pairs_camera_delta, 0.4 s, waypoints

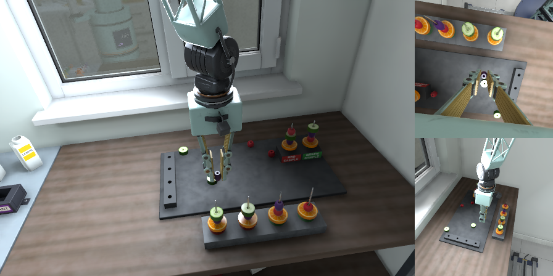R 28 95 767, 6 79 62, -99 11 -5, 20. Base. Camera 659, -7 -79 -61

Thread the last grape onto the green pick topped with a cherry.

position x=+84 y=-9 z=-52 rotation rx=-0.1 ry=+0.4 rz=-0.4 grip=-4 | base forward=+0 left=+0 turn_left=+0.0
